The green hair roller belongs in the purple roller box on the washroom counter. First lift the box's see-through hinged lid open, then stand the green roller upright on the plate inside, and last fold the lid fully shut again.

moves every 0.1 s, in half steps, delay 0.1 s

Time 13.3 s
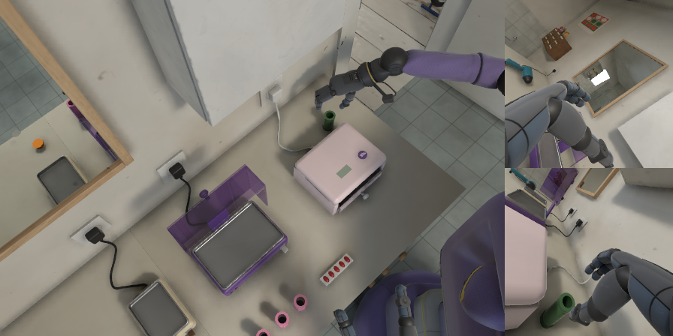C564 R534748411466594497406466491059t516503606i526577607m507577607e643716402 L531671267464488592593498536082t517511604i526408607m507408607e566739195

R501496494
hold
hold
hold
R505516496t500504500i500495500m500495500
R509538495
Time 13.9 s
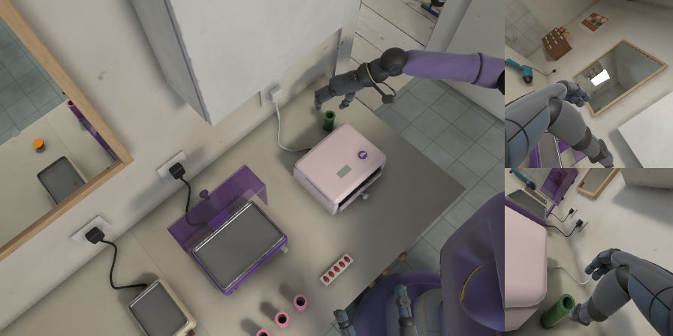C564 R534749411466594497406466491059t516503606i526577607m507577607e643716401 L532671267464488592593498536082t517511604i526408607m507408607e566739195

R509554495t500504500i500495500m500495500
R505558496t500504500i500495500m500495500
R503550497t500504500i500495500m500495500
R503536497t500504500i500495500m500495500
R503516497t500504500i500495500m500495500e494504499
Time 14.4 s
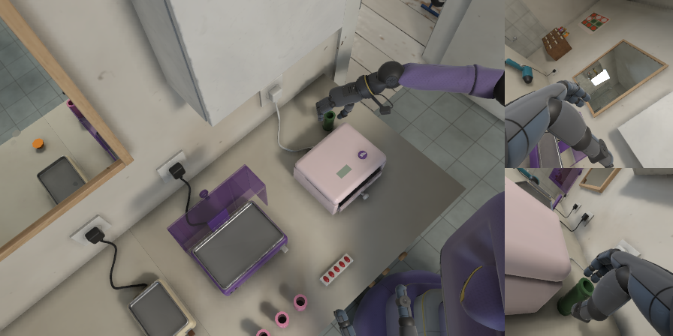C564 R535763410466594497406466491045t517509606i526569607m507569607e642723398 L531671267464488592593498536082t517511604i526408607m507408607e566739195

Rt500504500i500495500m500495500
Rt500504500i500495500m500495500
Rt500504500i500495500m500495500
Rt500504500i500495500m500495500
Rt500504500i500495500m500495500
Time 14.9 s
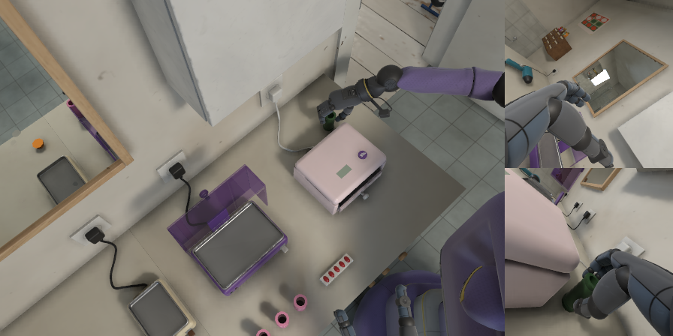C564 R535765410466594497406466491033t517514606i526562607m507562607e642722398 L531671267464488592593498536082t517511604i526408607m507408607e566739195

Rt500499500i500500499m500494500
Ri500501500m500494500
hold
R502494499t500501500m500494500
R500478497
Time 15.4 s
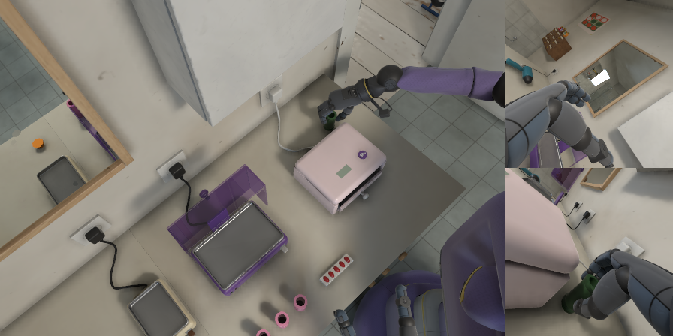C564 R535764410466594497406466491031t516512606i526559607m507559607e642722399 L531671267464488592593498536082t517511604i526408607m507408607e566739195

R500458497m500494500
R498436494
R493422488m500493499
R476418470504502502500
R460422450507504505500
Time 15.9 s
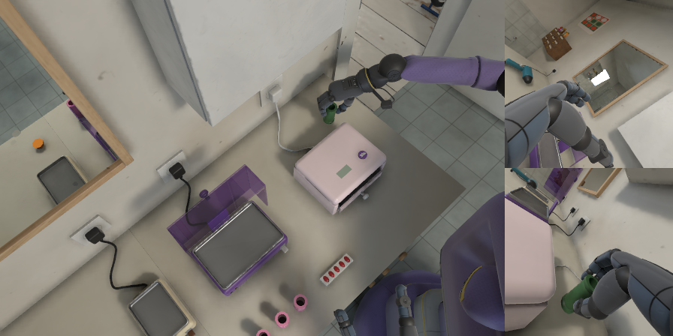C564 R532748408466594498407466491031t516512606i526558607m507558607e642714402 L532671267464488592593498536082t517511604i526408607m507408607e566739195

R452430431508506507500
R455438418506506508500t501507499i500496499m500497499
R465450408505506509500t501511499i500493498m500496499
R469462401505508509500t501516497i500490496m500494498
R473472396503508510500
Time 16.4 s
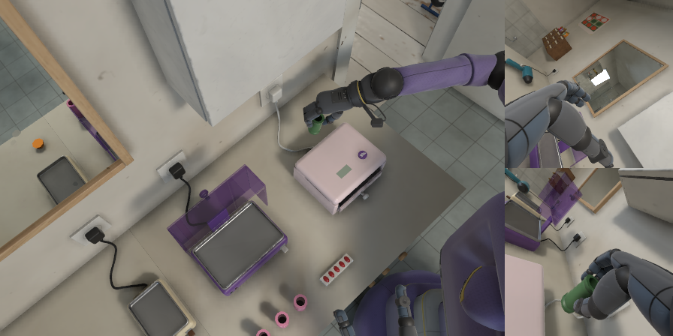C564 R521734386460591506409460494028t516514606i526557607m507557607e631713403 L532671267464488592593498536082t517511604i526408607m507408607e566739195

R476478391502506512500t502515497m500494498
R479486391503506513500
R479490391503506513500t502515498i500491497
R478494389502506512500
R478500389503508510500
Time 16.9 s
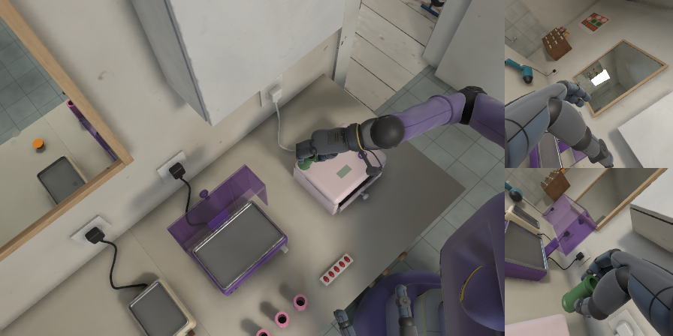C564 R514731356450586510413450499027t516514606i526557606m507557606e614734389 L531671267464488592593498536082t517511604i526408607m507408607e566739195

R478506392503508507500
R476508394502506506500
R467512395503506503500
R458516400503508497500
R441520414500508490500
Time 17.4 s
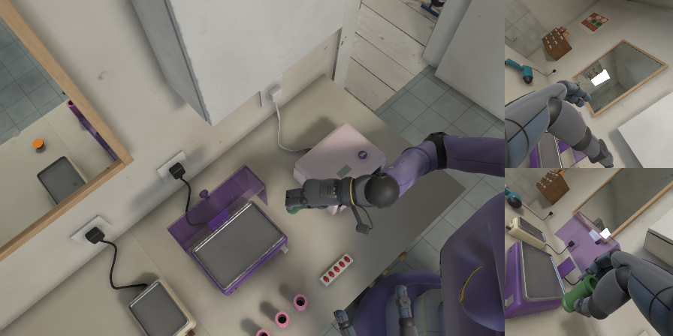C564 R506734330448584515415447504027t516514606i526557606m507557606e600745370 L532671267464488592593498536082t517511604i526408607m507408607e566739195

R424522431496508483500
R411524446492506478500
R406526460490506478500e425456435
R410524477485506481500e430442464
R418524491483504485500e442442475
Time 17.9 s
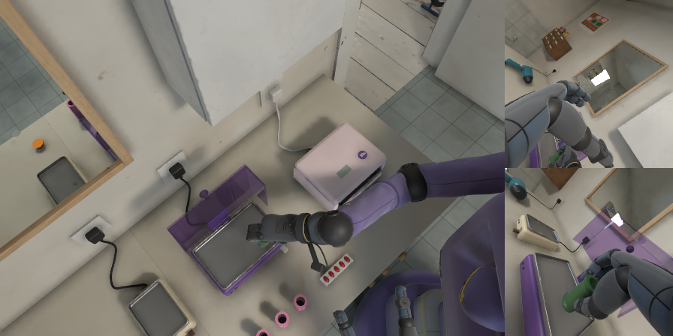C564 R481742314466593512407465514027t516514606i526557606m507557606e576737345 L531671267464487592593498536082t517511604i526408607m507408607e566739195

R439530500486502488500
R460534501489502493500
R481530505
R497524503
R504518502
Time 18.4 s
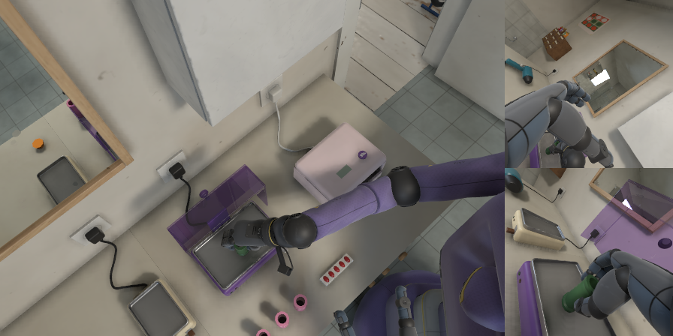C564 R471750313472596506406472517027t516514606i526557606m507557606e571733341 L531671267464488592593498536082t517511604i526408607m507408607e566739195

R504512502
R504504502
hold
hold
Rt502511498i500493498m500496499
R506502501t500504500i500498500m500499500
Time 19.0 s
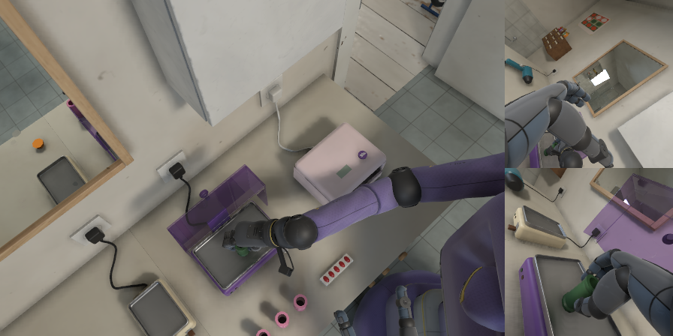C564 R471752313472596505406471517027t516514606i526557606m507557606e572733341 L531671267464487592593498536082t517511604i526408607m507408607e566739195

Rt500499500i500501500m500501500
R507498502t500497500i500503500m500503500
R506490501t500495500i500505500m500505500
R503478500t501491499i500513499m500513499
R503458500t501495500m500511500
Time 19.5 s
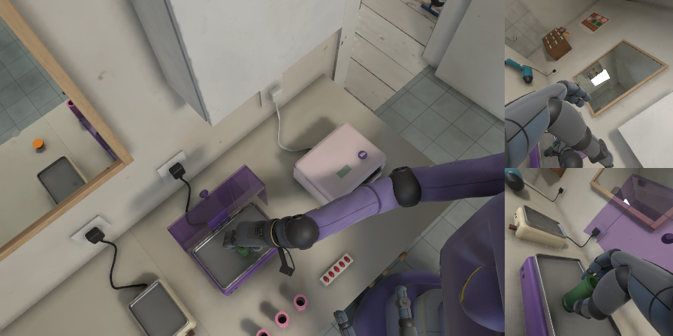C564 R472751313472596505406472517035t516511606i526561607m507561607e572733341 L531671267464488592593498536082t517511604i526408607m507408607e566739195

R506442498501498502500t501500500i500507500m500507500
R514428489503492507500t500503500e490484513
R524418478506486513500e494486525
R528408475507478518500t500502500e495486529
R527404479506474521500e497484528
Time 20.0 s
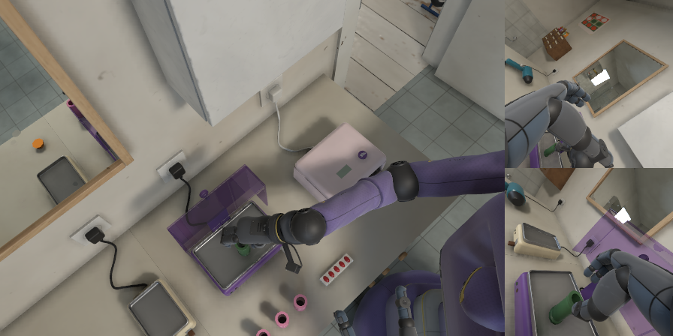C564 R475733310465593506407464509045t517509605i526570607m507570607e570730346 L531671267464488592593498536082t517511604i526408607m507408607e566739195

R517398486505472519500e493476529
R507394497502470519500e488464530
R494402515503472516500
R481408533501474514500
R466424548498476514500
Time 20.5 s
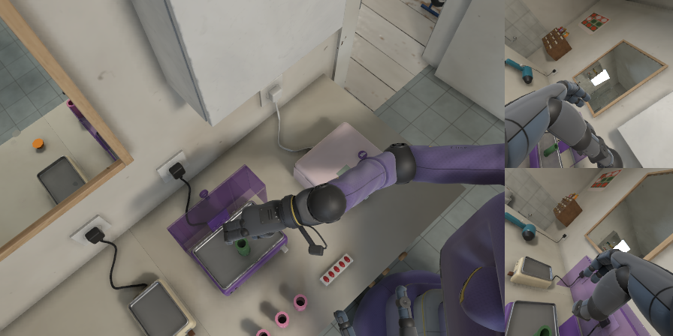C564 R476706310449586498416449484045t517510606i526570607m507570607e567720355 L532671267464487592593498536082t517511604i526408607m507408607e566739195

R454438560498476514500
R445460572498474514500
R442478578498472517500
R450498571495474517500
R458510562494478515500
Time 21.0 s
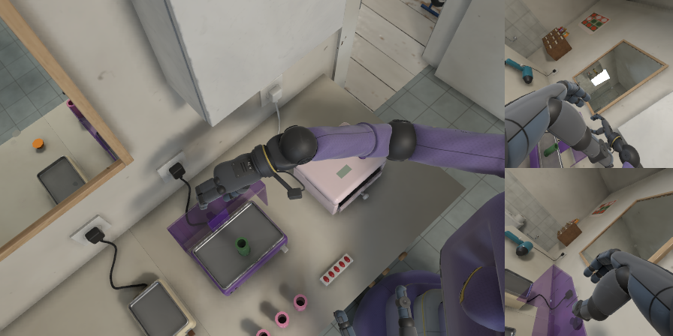C564 R461695328440578483430438465044t517510606i526570607m507570607e566709363 L531671267464488592593498536082t517511604i526408607m507408607e566739195

R468526549494478512500
R479542535492474509500
R491554515492474506500
R500554497493478503500
R504546486493482501500
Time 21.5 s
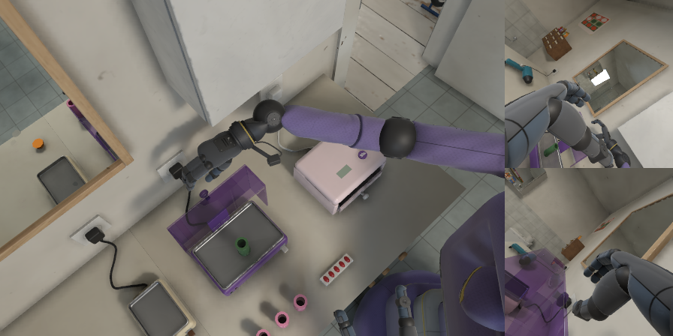C564 R454706337440571464444430456044t517510606i526570607m507570607e563707358 L531671267464488592593498536082t517511604i526408607m507408607e566739195

R505532483496486501500
R504518486498492501500
hold
hold
R506496498500500500500
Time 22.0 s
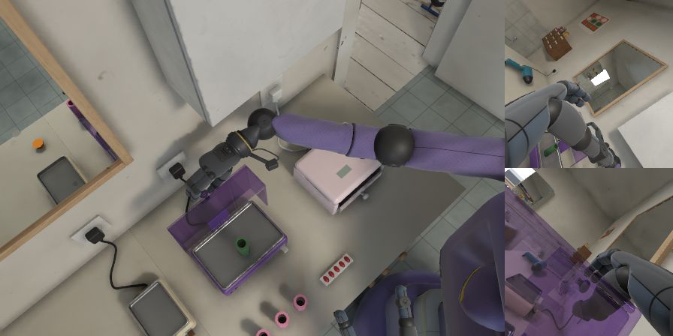C564 R454712334443569457448428454044t517510606i526570607m507570607e561706354 L531671267464488592593498536082t517511604i526408607m507408607e566739195

hold
R506496498t500505500i500495500m500495500
R507496497
R507496497499502498500i500495500m500495500
R507496497t500504500i500494500m500494500
R507496497t500504500i500494500m500494500
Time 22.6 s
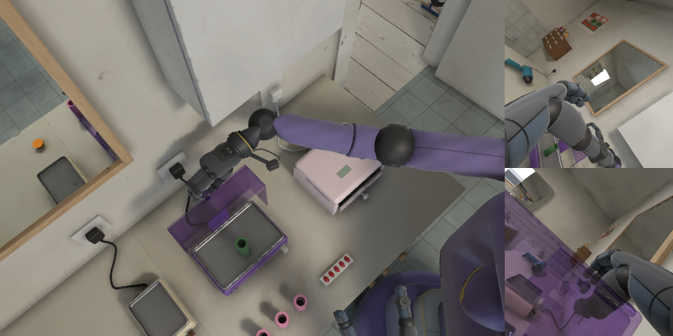C564 R455712334443570456447428455035t517514606i526565607m507565607e562707355 L531671267464488592593498536082t517511604i526408607m507408607e566739195

Rt500504500i500494500m500494500
R506496498t500504500i500494500m500494500
Rt500504500i500494500m500494500
R506496498t500504500i500494500m500494500
Rt500505500i500494500m500494500
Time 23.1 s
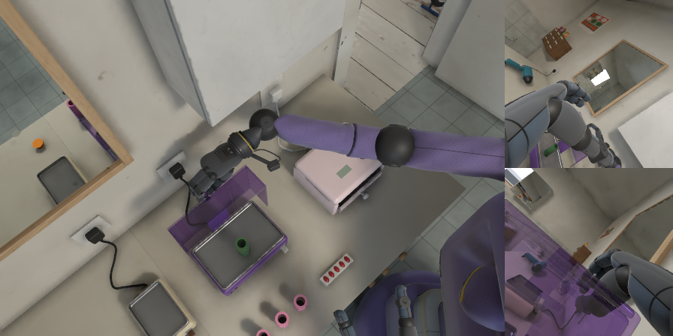C564 R455712334443570456447428455021t517520606i526556607m507556607e562708355 L531671267464488592593498536082t517511604i526408607m507408607e566739195

R507496497501498502500t500505500i500500499m500494500
R508496494503496503500t500505500m500493499
R512496490505494503500t501500500m500493499
R519496482507490505500
R524496476511484507500t501500500
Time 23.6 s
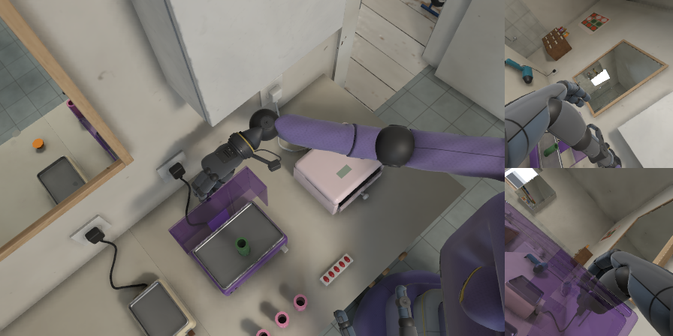C564 R456712333443569456450428452014t516523606i526553607m507553607e562708356 L531671267464488592593498536082t517511604i526408607m507408607e566739195

R527498470515480506500m500496500
R531500465521478501500t500507499i500496499m500497499
R531504462526480497500t501511497i500493497m500496498
R530506463529486492500t501514496i500490496m500494498
R528508465533492486500i500491496
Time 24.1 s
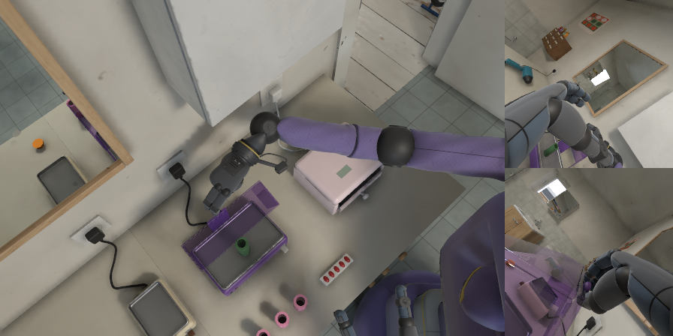C564 R463713324450577460462439430012t516524606i526552606m507552606e563709356 L531671267464488592593498536082t517511604i526408607m507408607e566739195

R528510467533498484500t502513496
R526512469532502482500
R525514470529508482500
R523516474529512482500
R523518474527516483500
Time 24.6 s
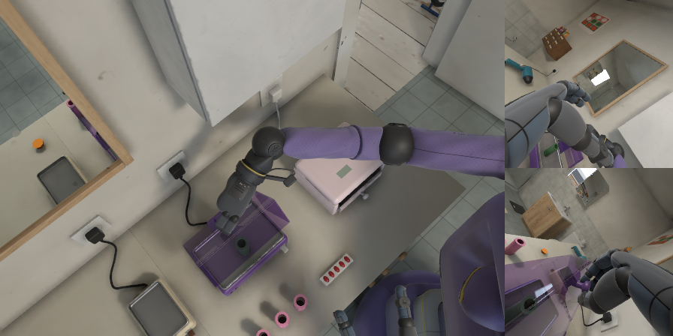C564 R469718316463592486453468418010t515525605i526551606m507551606e562707356 L531671267464488592593498536082t517511604i526408607m507408607e566739195

R523522474525520483500
R521526475523524484500
R520530477521526488500
R519534479519526492500t506512497e497502490
R519538479515524496500
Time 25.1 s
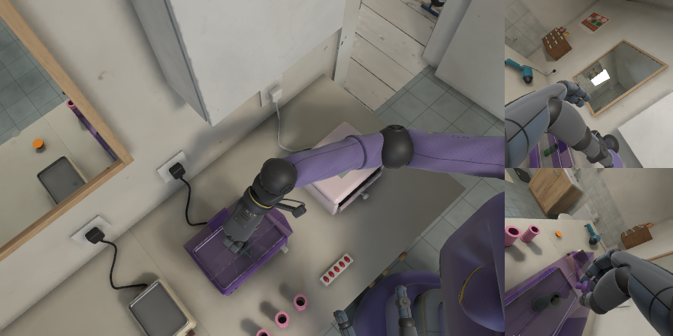C564 R474727311475596514434494425010t513526605i526551606m507551606e562707354 L531671267464488592593498536082t517511604i526408607m507408607e566739195

R516536485512520498500
R513536487507514499500
R511530491506508501500t509511497m500495498
R508520494
R506512495501502502500
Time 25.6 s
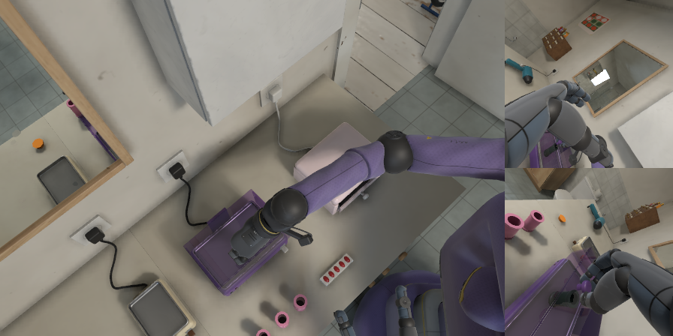C564 R477736308478594526424500435009t512527605i526551606m507551606e562711353 L531671267464488592593498536082t517511604i526408607m507408607e566739195

R507508497
R506506498501500502500
R505506496501500502500t511511497
R505504496501500502500
R505502496501500502500
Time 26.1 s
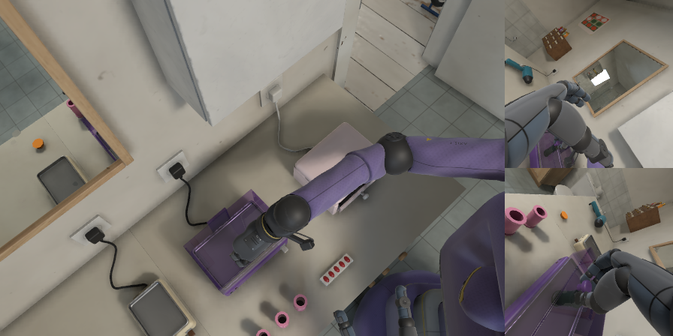C564 R477738308476593528424500435009t513527605i526552606m507552606e563712353 L531671267464488592593498536082t517511604i526408607m507408607e566739195

R506502498
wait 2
Rt506506499i500496498m500497499
R506500498t500501500i500501500m500501500
Rt500498500i500502500m500502500
R505496496t500496500i500504500m500504500
R506488495500500500500t502489500i500512500m500512500
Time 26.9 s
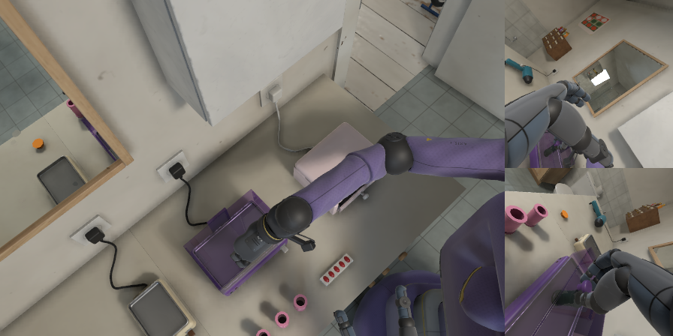C564 R477738308475593529424500435012t512525605i526554607m507554607e563713353 L531671267464488592593498536082t517511604i526408607m507408607e566739195

R508476491t503480500i500523499m500521499
R515456490t504485501i500521499m500520499
R525442490i500511499m500510499
R543432499i500502500m500501500
R559428509t501499500i500498501
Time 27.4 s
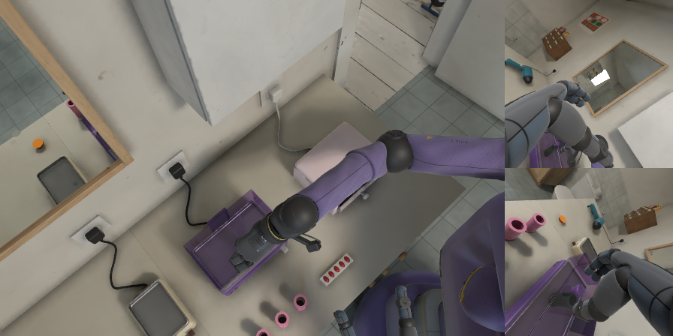C564 R481728305475592529424500435052t516508606i526575606m507575606e563709355 L531671267464488592593498536082t517511604i526408607m507408607e566739195

R563436518
R559446519i500499500
R548458515
R534470511
R518484506
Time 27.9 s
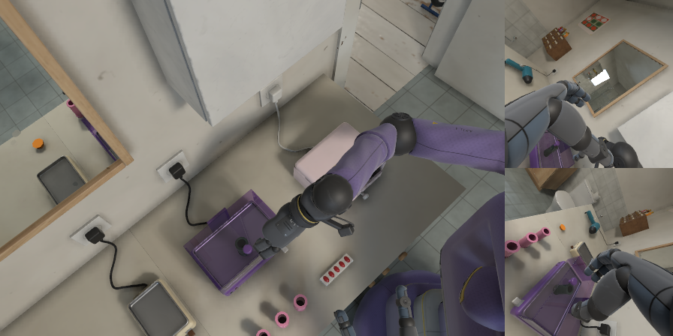C564 R496714310475592529424500435050t517507606i526573606m507573606e565707364 L532671267464488592593498536082t517511604i526408607m507408607e566739195

hold
hold
hold
hold
hold
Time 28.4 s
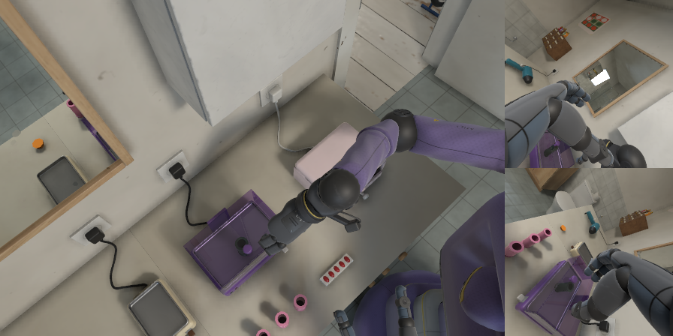C564 R497713310475593529424500435050t517507606i526573606m507573606e566706364 L531671267464488592593498536082t517511604i526408607m507408607e566739195

hold
R504498499
hold
R503498500
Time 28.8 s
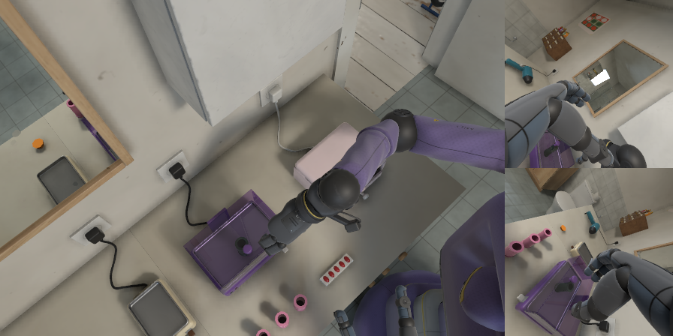C564 R497713310475593529424500435050t517507606i526573606m507573606e566706364 L531671267464488592593498536082t517511604i526408607m507408607e566739195

hold
hold
hold
hold
hold
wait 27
done
